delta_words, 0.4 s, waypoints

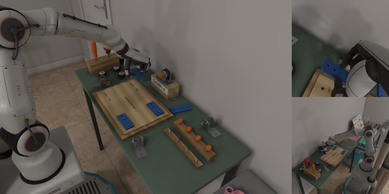R -62 595 933, -2 100 2, 89 0 45, 18, tips 24 40 155, 24 95 156, 9 63 90, -15 61 79, -31 59 72. Base. Camera 665, -2 62 78, 100 3 0

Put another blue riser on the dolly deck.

R right 1 down 12 near 34 ccw 3 tipleft 1 close 15t501513495i502489496m500499500r501499501l501500500 B500500500
